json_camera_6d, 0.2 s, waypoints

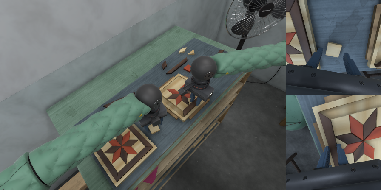R 244 29 714, 13 60 79, -65 -55 53, 20. L 46 131 667, 13 60 79, 90 -40 15, 57. Camera 668, -13 -60 -79
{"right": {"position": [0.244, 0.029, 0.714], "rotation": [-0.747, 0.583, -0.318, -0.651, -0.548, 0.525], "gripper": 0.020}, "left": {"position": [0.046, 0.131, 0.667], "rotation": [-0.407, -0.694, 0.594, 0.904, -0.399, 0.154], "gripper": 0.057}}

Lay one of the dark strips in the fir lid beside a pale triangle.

{"right": {"position": [0.245, 0.031, 0.716], "rotation": [-0.748, 0.583, -0.319, -0.651, -0.547, 0.526], "gripper": 0.035}, "left": {"position": [0.046, 0.131, 0.667], "rotation": [-0.407, -0.694, 0.594, 0.904, -0.399, 0.154], "gripper": 0.057}}
